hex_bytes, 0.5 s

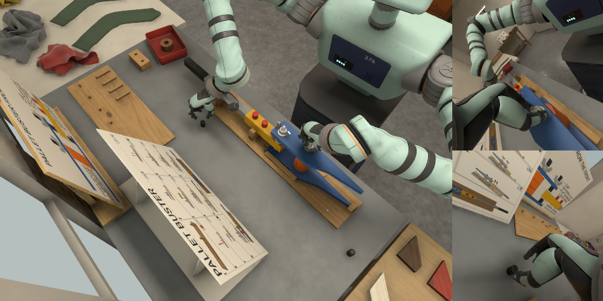R -87 767 554, 0 100 0, -100 0 -2, 16, tips 13 20 104, 13 60 106, 5 36 62. L 203 677 394, 0 100 0, 55 0 -84, 7, tips 32 -24 103, 13 -50 104, 5 -36 61. Base. Camera 1669, -1 87 49, 100 1 0

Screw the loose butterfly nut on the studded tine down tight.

800800800800800800CDA8008008008008008008008008007F07EA800813803A63DBE800800800800800800800800800800800800
